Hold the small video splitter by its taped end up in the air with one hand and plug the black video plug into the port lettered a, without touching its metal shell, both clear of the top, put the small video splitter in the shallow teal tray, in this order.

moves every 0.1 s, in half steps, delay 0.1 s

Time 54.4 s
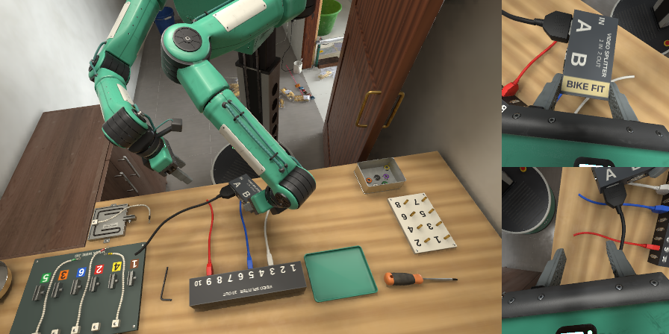C554 R441651358536593506545488411060e379617436 L496669341459586531579516560065e462577384

R478488504 L591506453508466501500e586516442
L591510453508466501500
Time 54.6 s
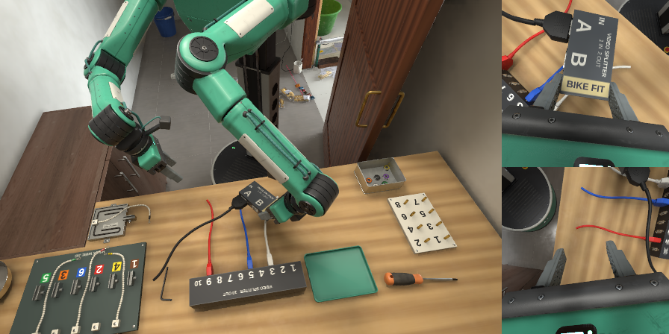C554 R435649358537593506545488411060e375616438 L508670334454585527568513572065e475579374

L591514455508464501500
R500500504 L591516457508464501500
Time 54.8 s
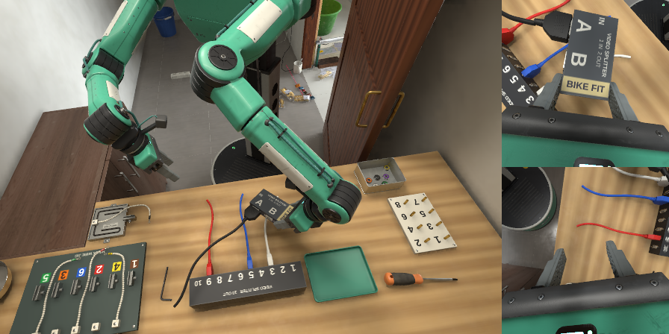C554 R435649358537593506545488411060e375615438 L515671330452584525561511578065e480580371

L587518457508464501500
L587520457508464503500e600528470
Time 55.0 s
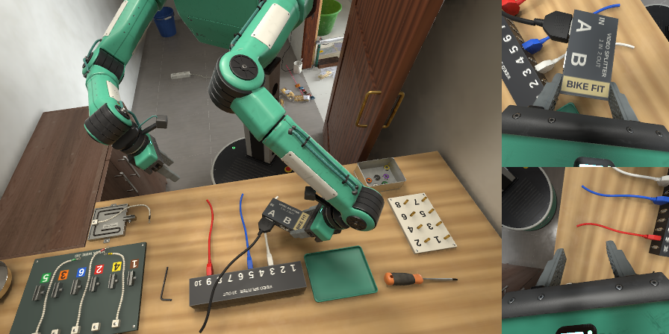C554 R435649358536593506545488411060e375615438 L527674324448583520547508588065e494585365

L587522455506464503500e607526473
L587526457506466503500e604530483
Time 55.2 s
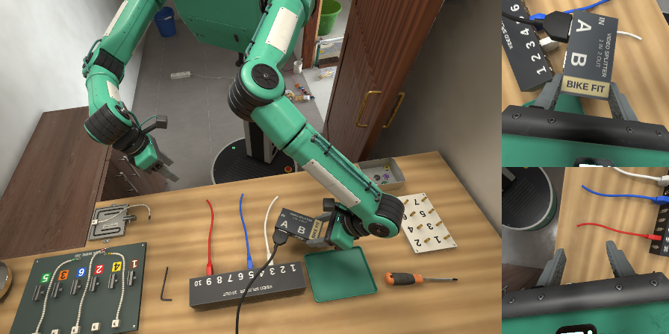C554 R435649358536593506545488411060e375616438 L537677319446582516535505594065e505587362

L581532458506466503500e604540488
L576540462506468505500e603550498
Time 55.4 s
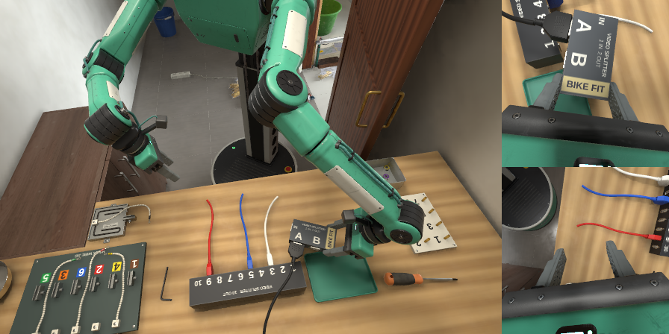C554 R435649358536593506545488411060e375616438 L546680314444582511523503597065e516591360

L566550467504472504500e598556506
L553556473504478502500e589558513
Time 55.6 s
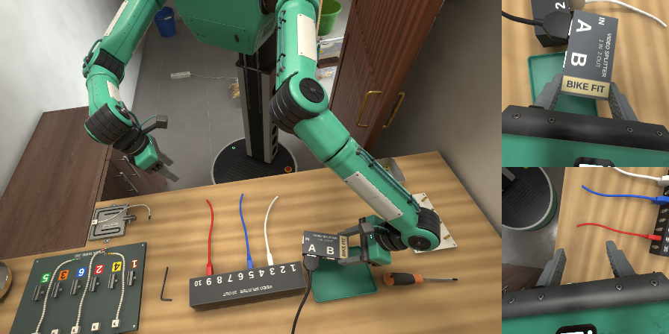C554 R435649358536593506545488411060e375616438 L554685310442581506512501599065e526597361

L536548482502484502500e571550515
L521534488500488502500e551538513
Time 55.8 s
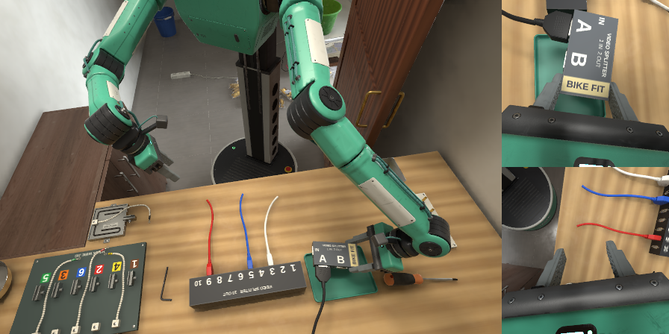C554 R435649358536593506545488411060e375616438 L558690307441581504506499600065e530600361

L508514497
hold
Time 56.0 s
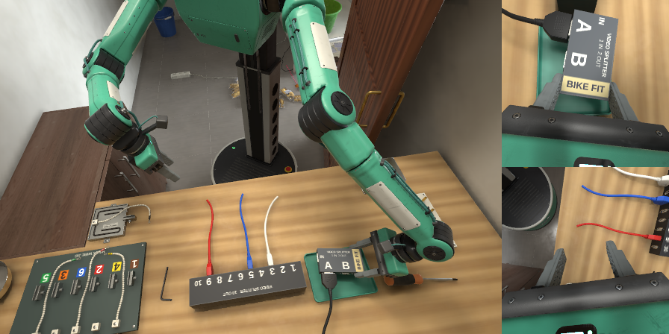C554 R435649358536593506545488411060e375616438 L561695305441580501501499600065e536604363

hold
L496496504
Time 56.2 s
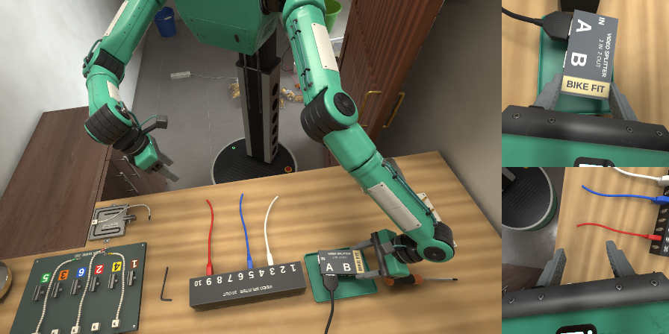C554 R435649358536593506545488411060e375616438 L561695305441580501500499600065e536604363

hold
hold
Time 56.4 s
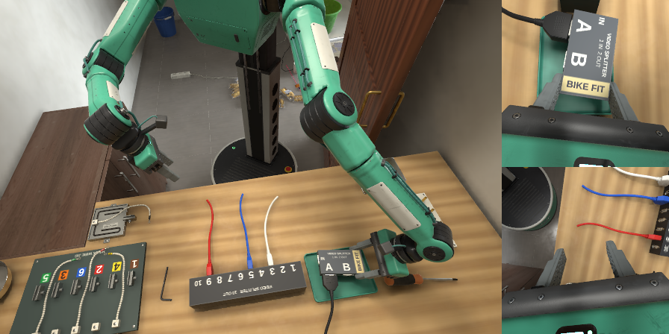C554 R435649358536593506545488411060e375616438 L561695305441581501501499600065e536604363

hold
L498496504
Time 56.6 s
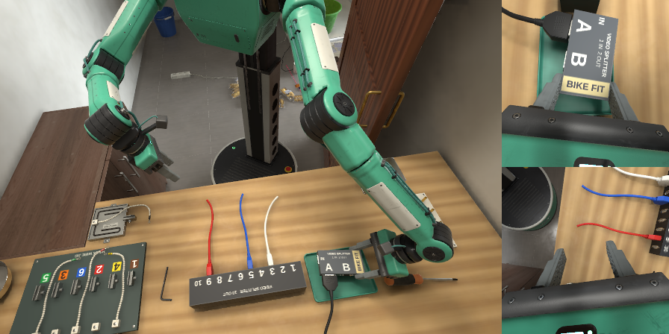C554 R435649358536593506545488411060e375616438 L561695305441580501501499600065e536604363

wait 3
L500502504498498502500
L500510504
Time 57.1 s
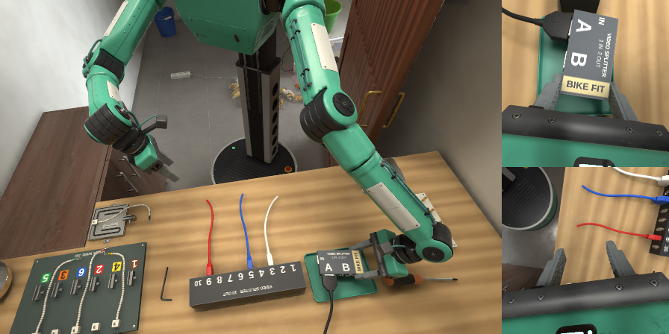C554 R435649358536593506545488411060e375616438 L561696305441580501500499600065e536604363

L501518506e511536513
L500522504498500502500
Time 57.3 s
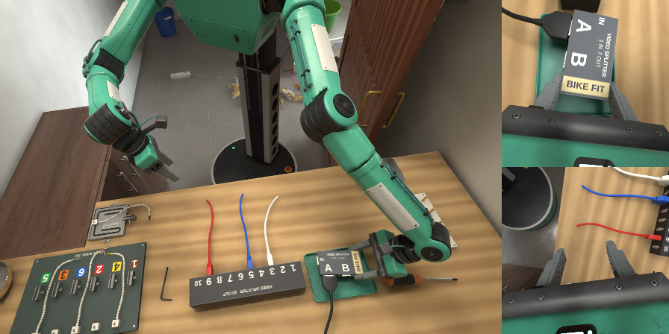C554 R435649358536593506545488411060e375616438 L561698305440580500500500600065e537607364

L499526506
L500520504498498502500
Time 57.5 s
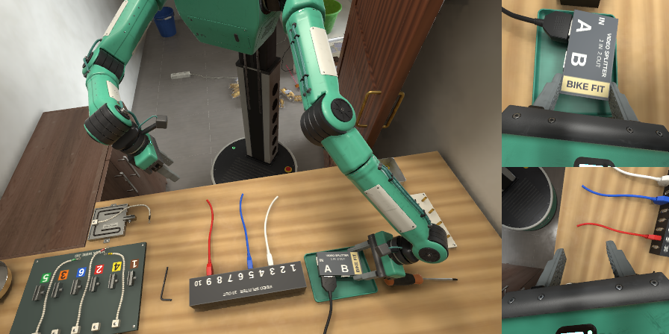C554 R435649358536593506545488411060e375615438 L561701306440580500500500600065e538610365

L500512504e509528511
L498504504e505526511
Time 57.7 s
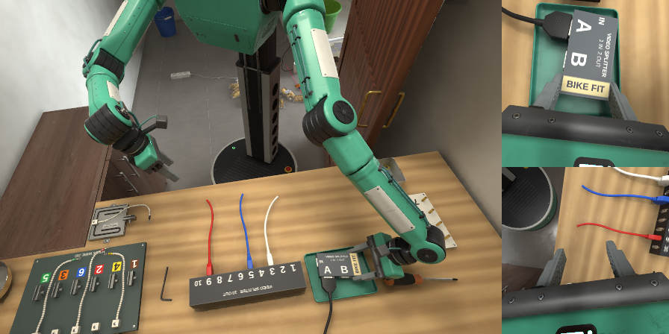C554 R435649358536593506545488411060e375616438 L562703306440580499499501600065e538613366

hold
hold
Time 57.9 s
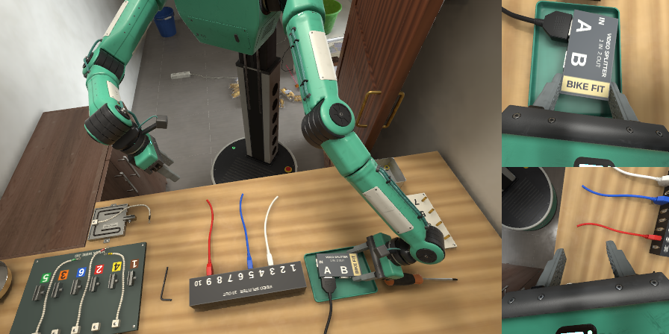C554 R435649358536593506545488411060e375615438 L561703306440580499499500600065e538614366

hold
hold
L500498504500500500510
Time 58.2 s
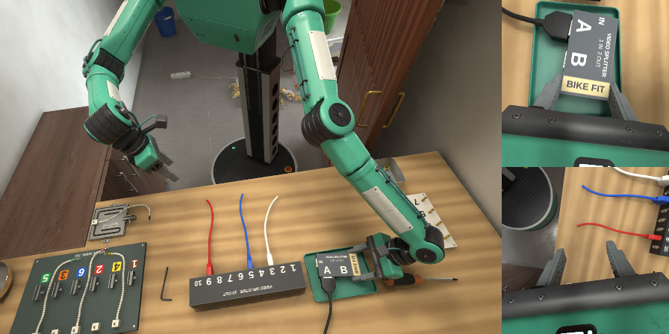C554 R435649358536593506545488411060e375616438 L561703306440580499499500600065e538614366

hold
hold
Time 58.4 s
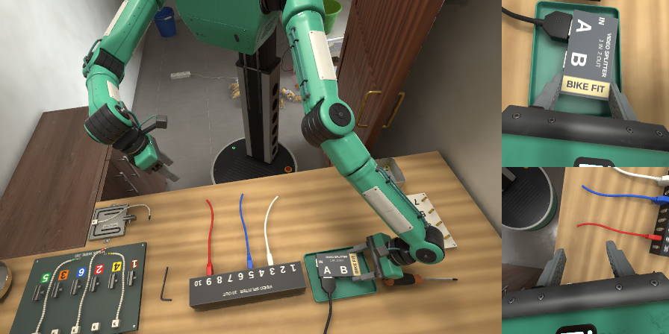C554 R435649358536593506545488411060e375616438 L561704306440580499499500600074e538614366

hold
L498494504
